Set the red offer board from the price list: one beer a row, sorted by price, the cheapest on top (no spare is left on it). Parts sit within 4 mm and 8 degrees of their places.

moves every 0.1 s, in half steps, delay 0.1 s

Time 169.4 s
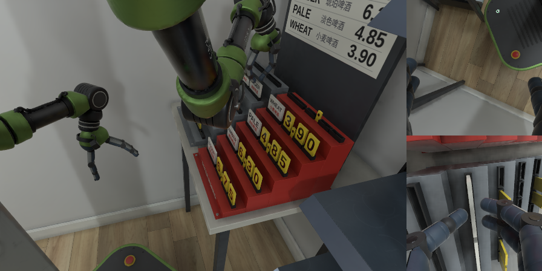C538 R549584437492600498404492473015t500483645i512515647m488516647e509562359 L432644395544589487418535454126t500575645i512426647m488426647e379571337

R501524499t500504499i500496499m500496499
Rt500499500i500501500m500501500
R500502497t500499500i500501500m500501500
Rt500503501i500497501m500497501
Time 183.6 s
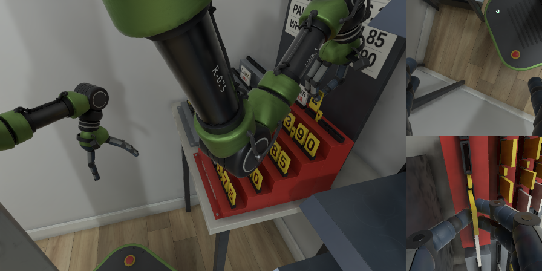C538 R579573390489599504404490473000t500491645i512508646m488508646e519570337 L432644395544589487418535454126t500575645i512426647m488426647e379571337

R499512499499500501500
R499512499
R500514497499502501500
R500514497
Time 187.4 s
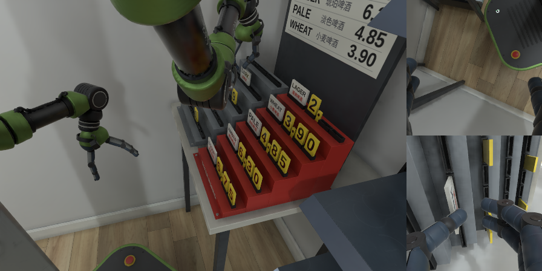C538 R536581457488599509404491473016t500483645i512516647m488516646e506555369 L432644395544589487418535454126t500575645i512426647m488426647e379571337

R431526603506500500500
R441528589
R455534567
R474538541
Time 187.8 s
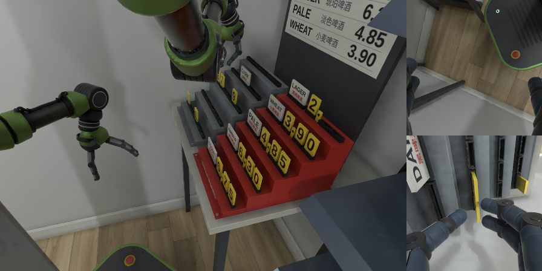C538 R524586475488599510404492473016t500483645i512516647m488516646e501545380 L432644395544589487418535454126t500575645i512426647m488426647e379571337

R487532518
hold
hold
hold
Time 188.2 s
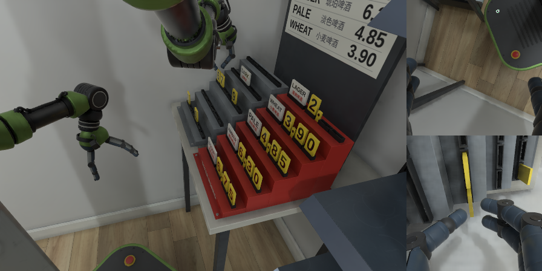C538 R520591480488599511404492473016t500483645i512516647m488516646e499541384 L432644395544589487418535454126t500575645i512426647m488426647e379571337

hold
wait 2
R503498497
hold
hold
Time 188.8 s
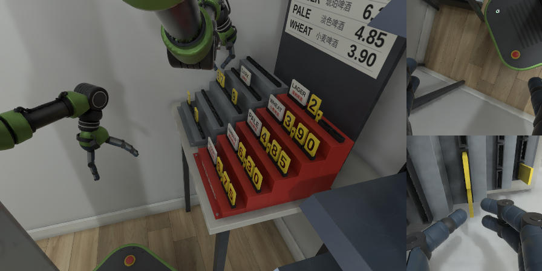C538 R521591480488599511404492473016t500483645i512516647m488516646e499541383 L432644395544589487418535454126t500575645i512426647m488426647e379571337

hold
R501518496
R501534496t500502500i500498500m500498500
R503544497t500503499i500497499m500498499
R504536498t500502500i500498500m500498500
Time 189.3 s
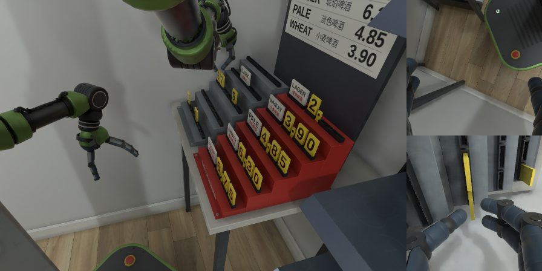C538 R521594480488599511404492473015t500483645i512516647m488516646e500541383 L432644395544589487418535454126t500575645i512426647m488426647e379571337

R503522497t500504499i500496499m500497499
Rt500500501i500500501m500500501
R500502497t500503499i500497499m500497499
Rt500502501i500497501m500498501
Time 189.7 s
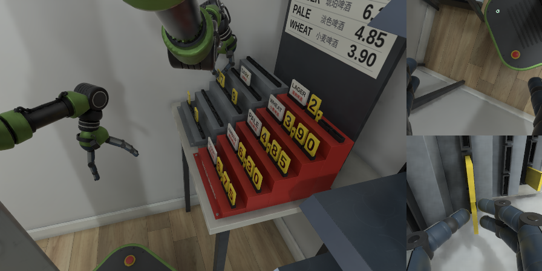C538 R521599480488599511404492473009t500487645i512513646m488513646e500541383 L432644395544589487418535454126t500575645i512426647m488426647e379571337

Rt500504500i500495500m500496500
Rt500503501m500497501
Rt500504500i500495500m500495500
Rt500499500i500499500m500495500
